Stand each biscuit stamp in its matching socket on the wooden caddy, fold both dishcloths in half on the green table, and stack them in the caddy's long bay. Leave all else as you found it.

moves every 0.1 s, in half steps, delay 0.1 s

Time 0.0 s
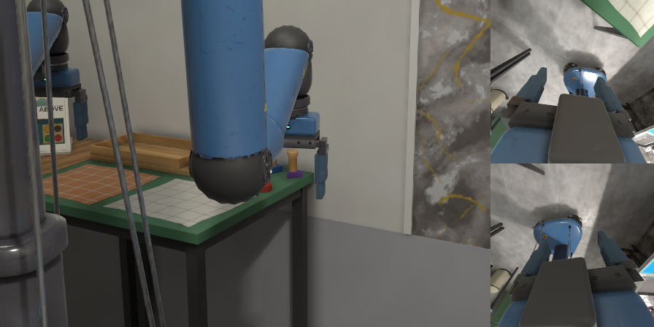C516 R515600553500600500597500476094e494566480 L407591621500600500597500476094e395555545

hold
B501501500
B503503499
B506506497
R499500501 B509509496
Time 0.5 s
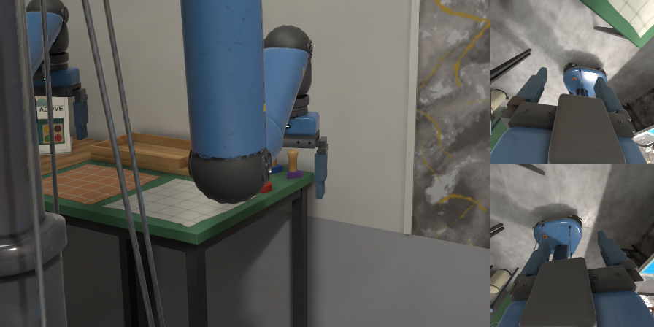C516 R515600554500600500597500476094e493566481 L407591622500600500597500476094e395555547

B512511495
B515514494
B517517493
B520519491
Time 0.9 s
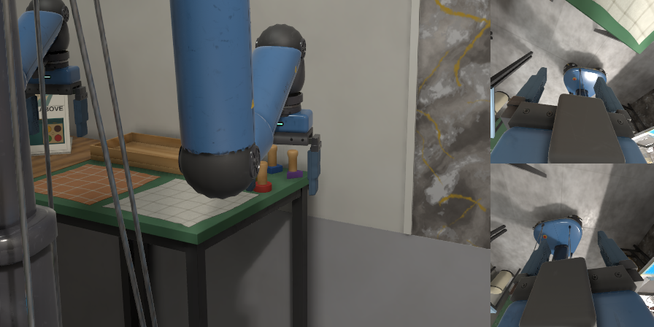C516 R512600561500600500597500474094e489566488 L405591631500600500597500474094e391555556

B522521490
B524524490
B526526489
B529527487
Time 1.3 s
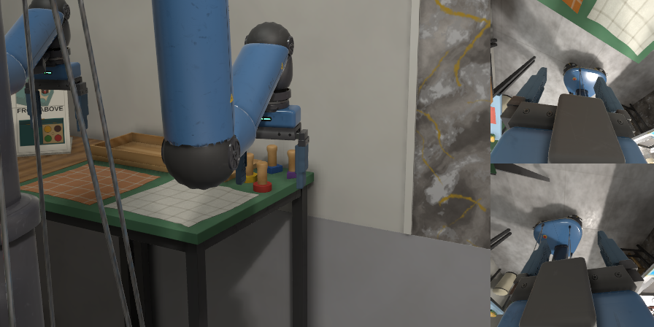C516 R507600571500600500596500471094e482566499 L403591645500600500596500471094e387555570

L499500501 B531529487
B533531486
B534533485
B535533485
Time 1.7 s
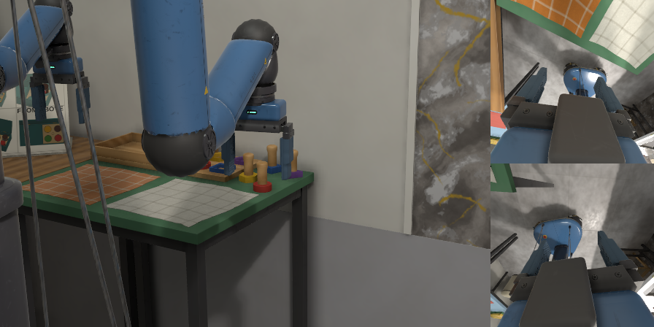C516 R502600585500600500594500466094e474566515 L401591663500600500594500467094e382555589

B536534485
B537535484
B538536484
B538537484
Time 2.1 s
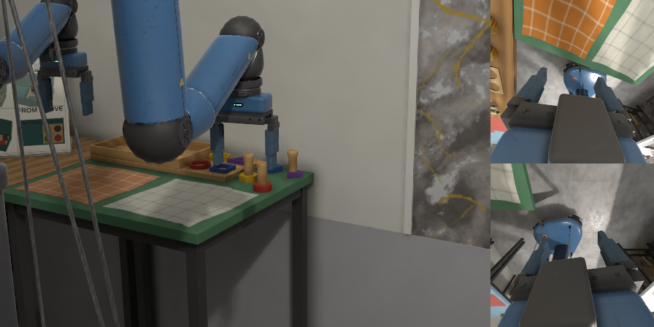C516 R496600602500600500592500462094e465566533 L399591685500600500593500462094e376555612

B538537484
B538536483
B538536484
B537535484
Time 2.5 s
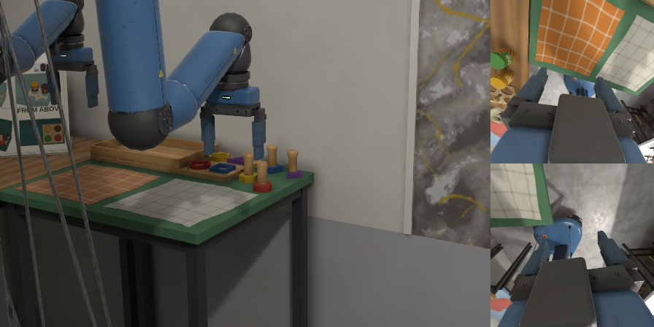C516 R491600619500600500590500457094e456566552 L399591707500600500590500457094e372555636

B537535484
B536534485
B535533486
B533531486
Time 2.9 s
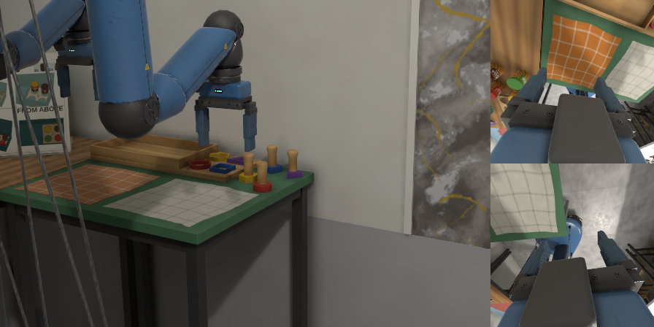C516 R488600636500600500588500453094e449566570 L399591728500600500588500453094e369555658

B531530486
B529529487
B528527488
B526524489
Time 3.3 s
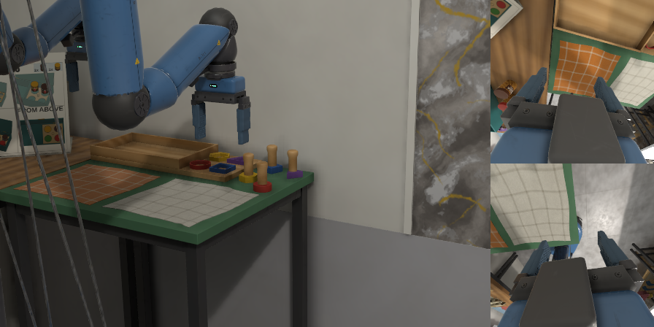C516 R485600650500600500586500449094e444566586 L401591746500600500586500450094e368555677

B523522490
B520520491
B518518492
B516515494
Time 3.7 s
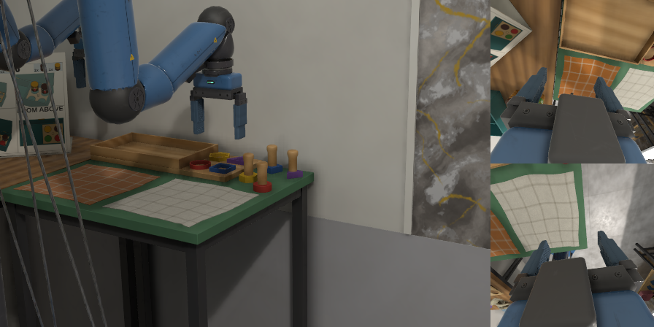C516 R484600660500600500585500447094e441566597 L402591758500600500585500447094e367555690

B513512495
B510509496
B507507496
B504505498
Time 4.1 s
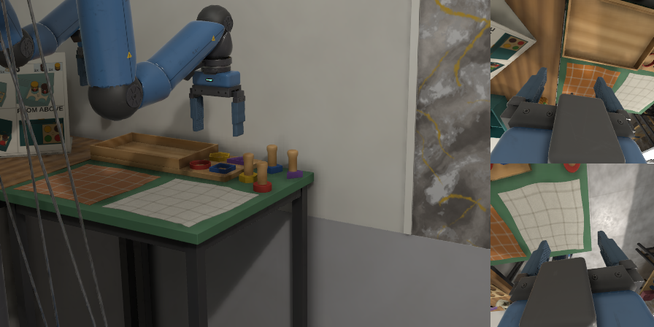C516 R483600665500600500584500446094e440566603 L403591765500600500584500446094e367555697

hold
hold
hold
hold
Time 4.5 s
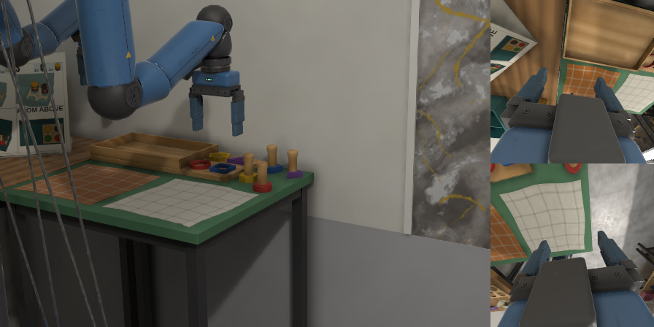C516 R483600665500600500584500446094e439566603 L403591765500600500584500446094e367555697

hold
hold
hold
hold
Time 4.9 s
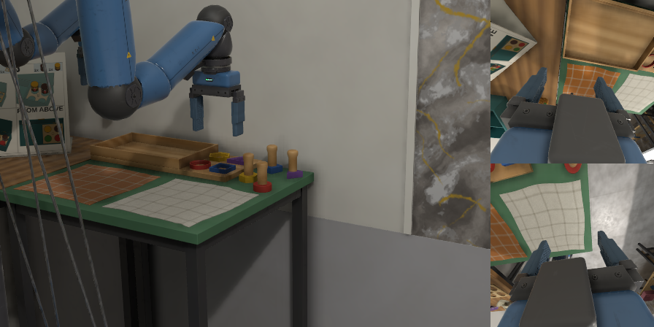C516 R483600665500600500584500446094e439566603 L403591765500600500584500446094e367555697

hold
R500500500500500500460 L500500497500502500460
R504500504501500499460 L500502489500508500460
R510498513503500497460 L500504477501516499460
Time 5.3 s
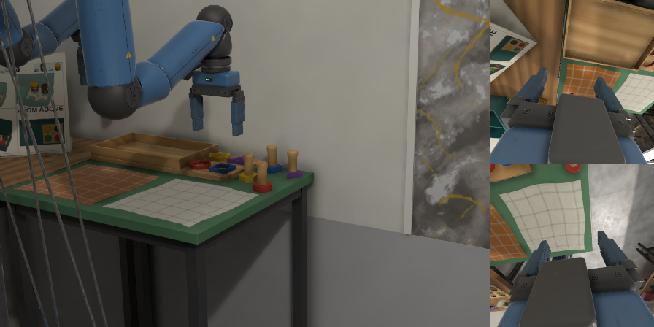C516 R483600666500600500584500446094e439566603 L403591764500600500583500444094e367556696

R515498519504500499500 L500508466504526499500
R518498521506500497500 L502512456504534499461
R518498521506500497500 L502512453504536499500
R517498523504500496500 L502512453504536499500
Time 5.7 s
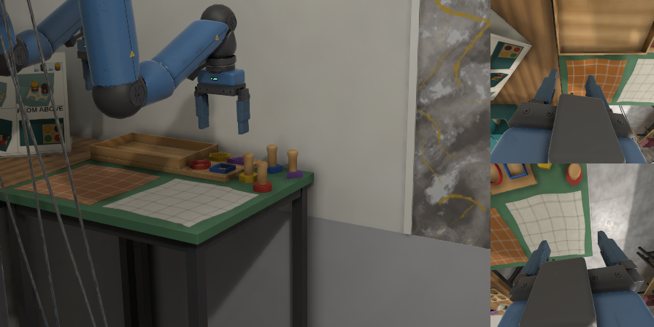C516 R487600670502600504584500446082e442566606 L403593755502600503567501426047e364560688

R520498526504500496462 L502512453503538500500
R520498526506500497500 L502512453503536500500
R520498523506500497500 L500512455504536499500
R520498523507500496500 L502512453504536499500
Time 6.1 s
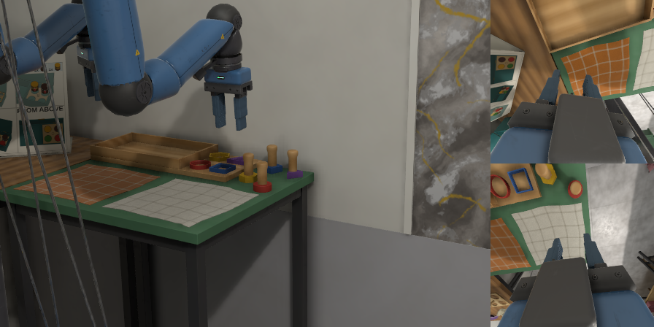C516 R491600676505600508584500446044e444566610 L403596745503600506543504410047e359563678

R518498524507500496500 L502510453503536500500
R518498524504500496500 L502510453504536501500
R520498523504500496500 L500512455506536500500
R520498523506500497500 L502512456506536500500
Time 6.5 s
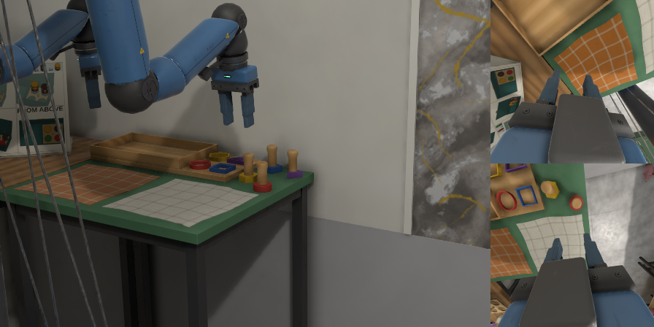C516 R496600682508599512584500446044e446565613 L404599733505599509513508401047e355565669

R518498524506500497500 L503512455504536501500
R518498524504500496500 L502512453504536501500
R518498524504498496500 L502512453506536500500
R518498524507498496500 L500512455507536501500
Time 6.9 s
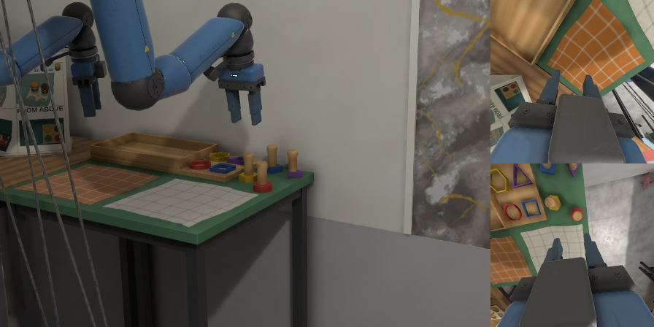C516 R500600687510598515584500446044e449564616 L404601724507599511488512401047e349566661

R520498523507500496500 L500512455506536503500
R518498521506500497500 L502510453506536503500
R518498524506500497500 L502510453506536503500
R518498524504500496500 L502512456506534503500
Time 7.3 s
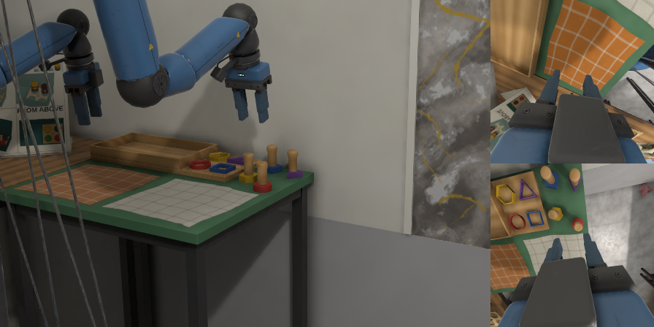C516 R505599693513597520584500446044e451563619 L405604712508599514457516411047e342566654

R514498517503500497500 L502510465504526501500
R510498513504500499500 L500506475503518500500
L500502489500510500500
hold
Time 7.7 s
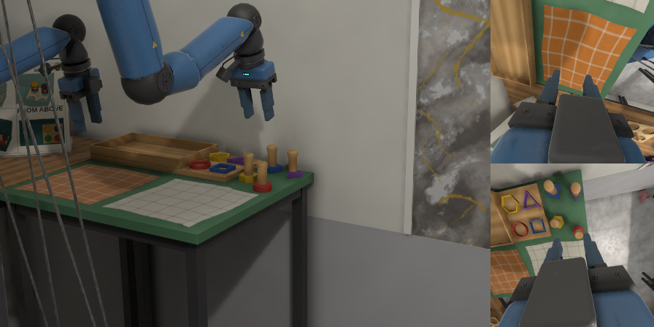C516 R507599695514597522584500447044e452563620 L405605708509598515447518417047e338566652

L500500500500500500500
hold
R500500500
R500508500e500508500 L500508500e500510500
R500522500e500524500 L500524500e500524500
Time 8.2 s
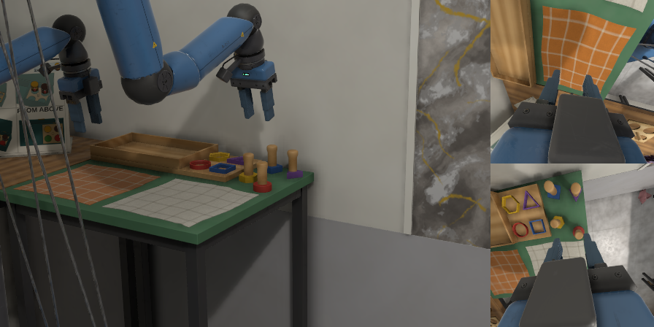C516 R507600695514596522584500446044e452563620 L405606708509598515447518417047e338566652

R500538500e500536500 L500538500e499536499
R500550500e499540499 L500548500e499540499
R500546500e499540499 L500546500e499540499
R500540500e500540500 L500540500e499540499
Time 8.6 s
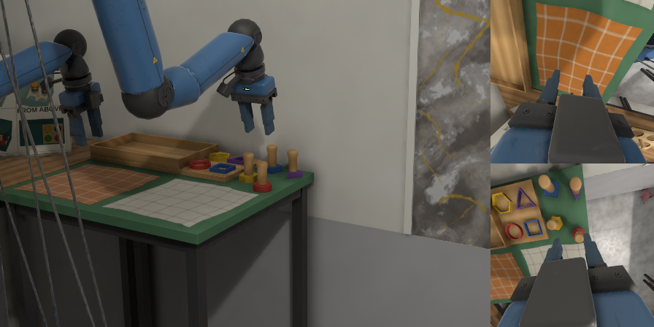C516 R507610695514597522584500446044e452572620 L405616708509598515447517417047e337575651

R500538500e500540500 L500538500e500540500
R500538500e500540500 L500538500e500540500
R500534500e501540501 L500534500e500540500
R500524500e503538503 L500524500e501538501
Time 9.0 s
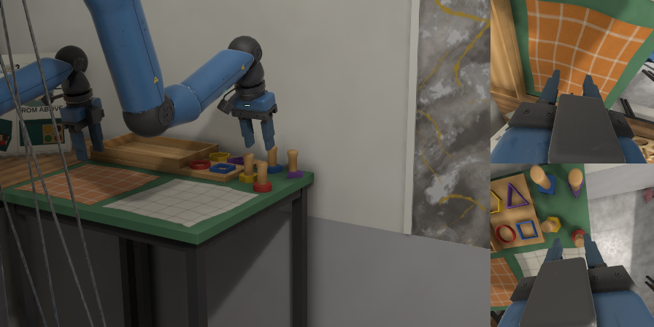C516 R507618695514597522584500447044e452581620 L405625708509598515447518417047e337584652

hold
hold
hold
hold
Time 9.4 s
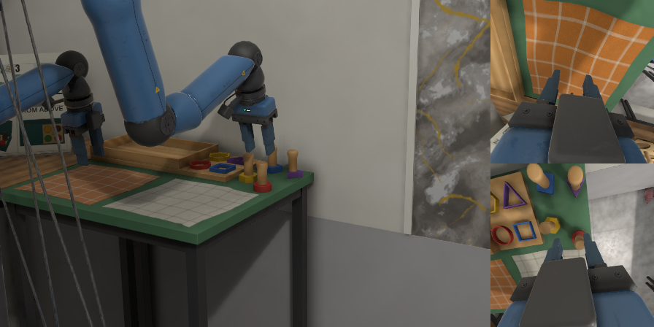C516 R507619695514596522584500446044e452583620 L405626708509598515447518417047e338586652

hold
R504512487
R512526477499500499500
R509540483
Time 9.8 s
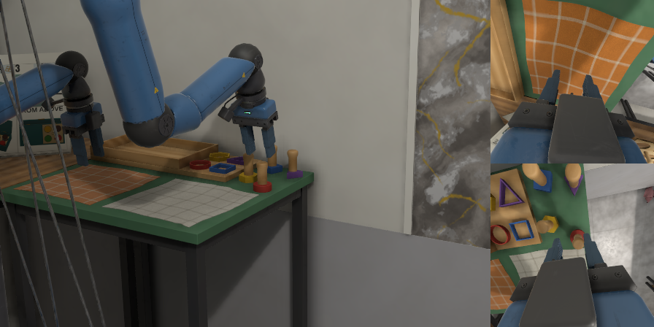C516 R508622693514597522584500446044e452584619 L405626708509598515447518417047e338586652

R503548492
R500548497
R500540500
R500522500
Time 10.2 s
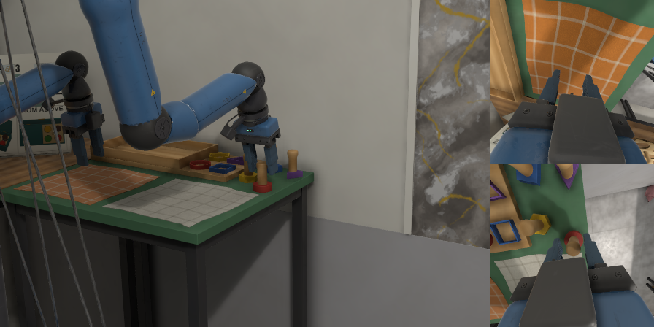C516 R508632692514597522584500447044e450584617 L405626708509598515447518417047e338586652

R500506500
hold
R500500500500502500469
hold
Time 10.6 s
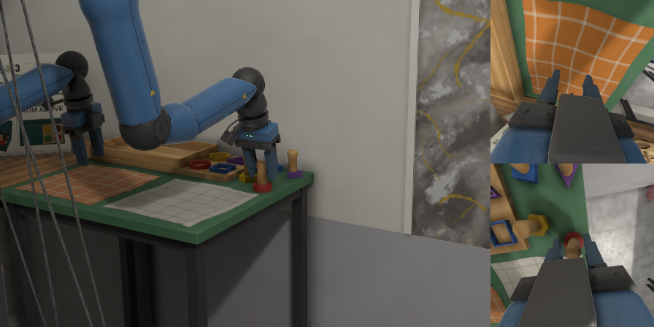C516 R508633692514597522584500446044e450584617 L405626708509598515447518417047e338586652

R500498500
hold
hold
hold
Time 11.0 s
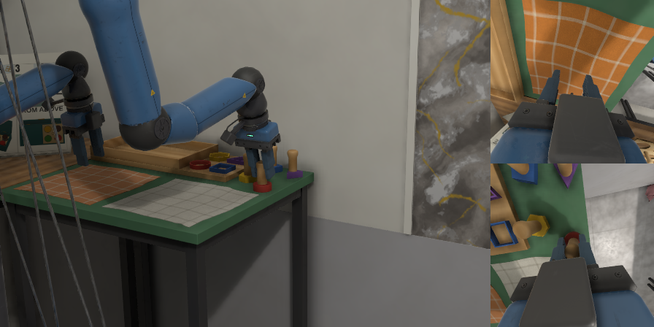C516 R508633692514597522584500446025e450584617 L405626708509598515447518417047e338586652

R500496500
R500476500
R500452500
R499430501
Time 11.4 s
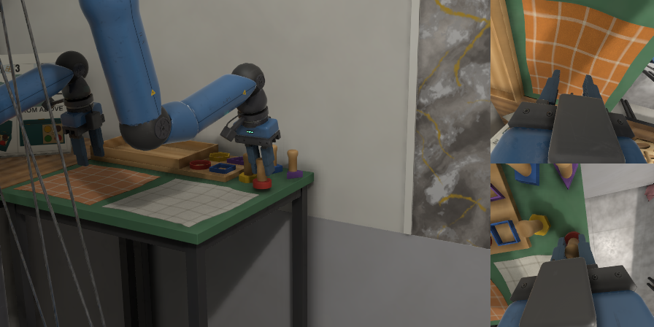C516 R508628692514597522584500446026e451584617 L405626708509598515447518417047e338586652

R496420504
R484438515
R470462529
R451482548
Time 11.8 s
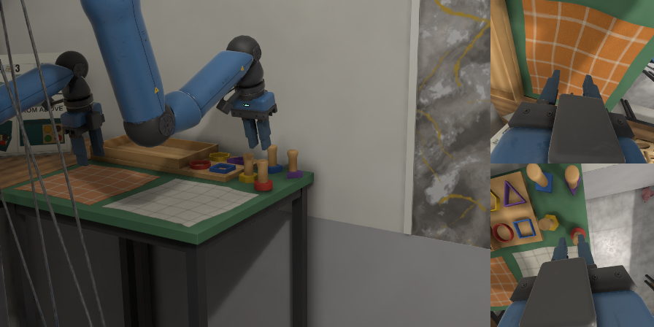C516 R505614695515597522584500446013e452583621 L405626708509598515447518417047e338586652

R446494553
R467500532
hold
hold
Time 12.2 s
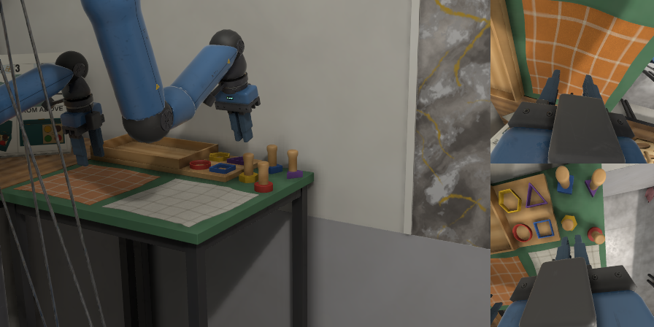C516 R497614703515597521584499446013e451583624 L405626708509598515447518417047e338586652

hold
R511506489500500500531
R526514478
R540520464
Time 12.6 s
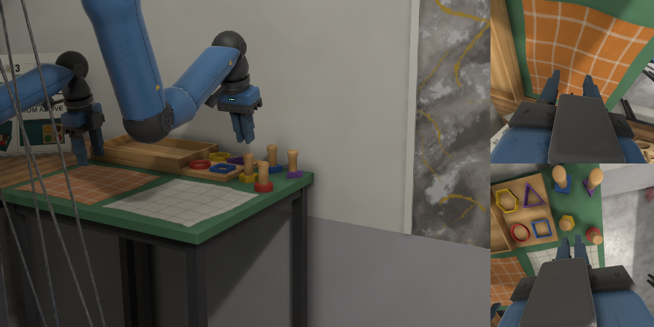C516 R500615700515597521584499446013e451583623 L405626708509598515447518417047e338586652

R547524457
R540522461501498501500
R527514473
R513506487
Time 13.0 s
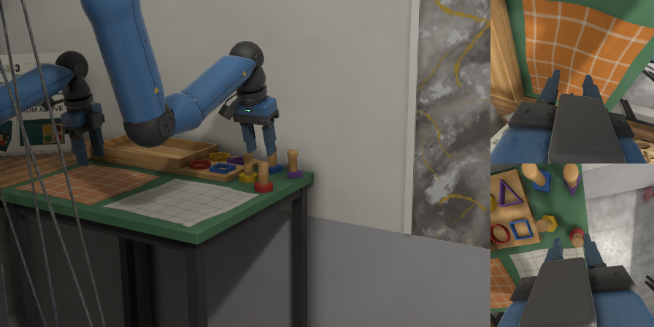C516 R509620692514597522585501447044e452584619 L405626708509598515447518417047e338586652

R503502497
hold
hold
R500514500
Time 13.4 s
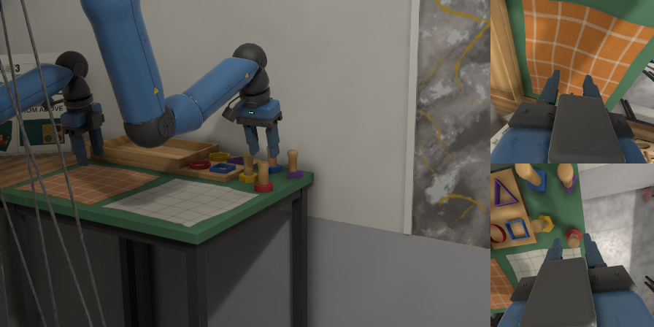C516 R509620692514597522584500446044e452584619 L405626708509598515447518417047e338586652

R500532500
R500542500
R499544499499500499500
R499538499
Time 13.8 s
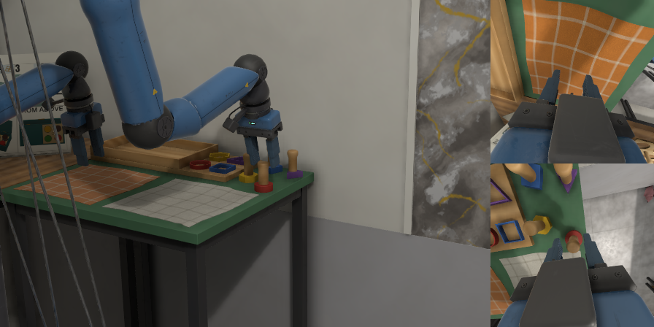C516 R509629692514597522584500446044e451584618 L405626708509598515447518417047e338586652

R500530500
R500518500
hold
hold
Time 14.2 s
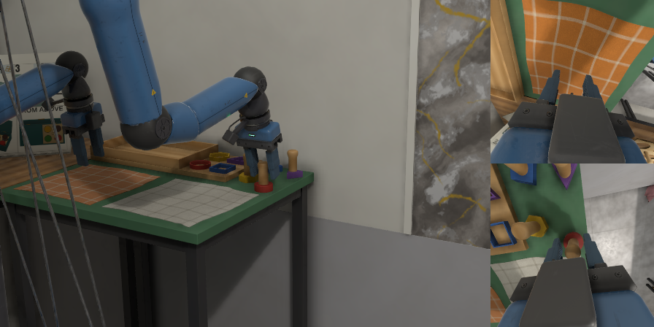C516 R509633692514597522584499446044e451584617 L405626708509598515447518417047e338586652

R500498500500500500469
hold
hold
hold
hold
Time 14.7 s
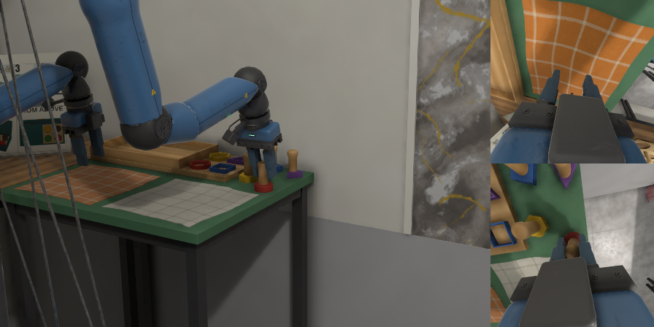C516 R509633692514597521584499446026e451584617 L405626708509598515447518417047e338586652

hold
R500496500
R500476500
R499450501
R499430501
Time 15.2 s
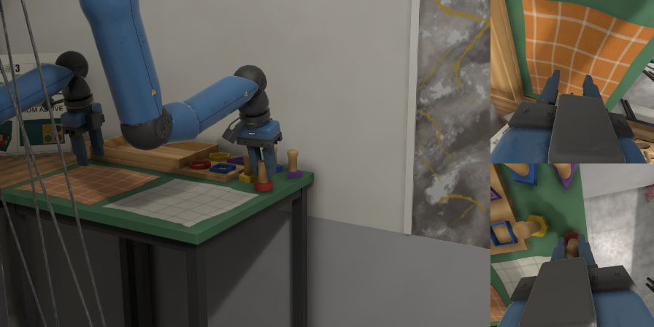C516 R509628692514597522584499446025e451584618 L405626708509598515447518417047e338586652

R496422504
R484438515
R470462529
R450482549
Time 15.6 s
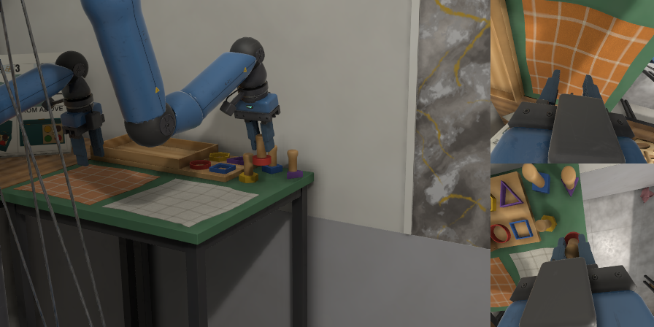C516 R507615694514597522584499446025e453583621 L405626708509598515447518417047e338586652

R433494563
R427498571
R426500573
R424500571501500501500
